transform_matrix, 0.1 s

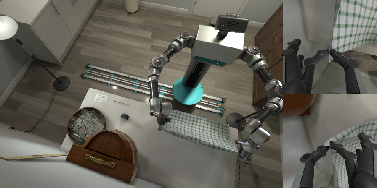R 803 -257 1071, 40 0 -92, -92 0 -40, 0, tips 0 -9 145, 23 77 145, 0 7 148, -23 78 145. L 808 331 1071, 40 0 -92, -92 1 -40, 0, tips 0 8 146, 23 -77 145, 0 -7 148, -23 -78 145. Base. Camera 1069 -283 2272, -37 -15 -92, -31 95 -3
right matrix: -0.001 -0.919 0.395 0.803 -1.000 0.002 0.002 -0.257 -0.002 -0.395 -0.919 1.071; gripper: 0.000; thumb: 0.000 -0.009 0.145; index: 0.023 0.077 0.145; middle: 0.000 0.007 0.148; ring: -0.023 0.078 0.145
left matrix: -0.008 -0.918 0.396 0.808 -1.000 0.008 -0.001 0.331 -0.002 -0.396 -0.918 1.071; gripper: 0.000; thumb: 0.000 0.008 0.146; index: 0.023 -0.077 0.145; middle: 0.000 -0.007 0.148; ring: -0.023 -0.078 0.145
base: 0.000 0.000 0.000

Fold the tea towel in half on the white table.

right matrix: -0.001 -0.922 0.387 0.800 -1.000 0.003 0.004 -0.257 -0.005 -0.387 -0.922 1.047; thumb: 0.000 0.019 0.129; middle: 0.000 -0.034 0.118; ring: -0.023 0.077 0.145
left matrix: -0.008 -0.922 0.388 0.803 -1.000 0.009 0.000 0.332 -0.003 -0.388 -0.922 1.047; thumb: 0.000 -0.020 0.128; index: 0.023 -0.078 0.145; middle: 0.000 0.034 0.117
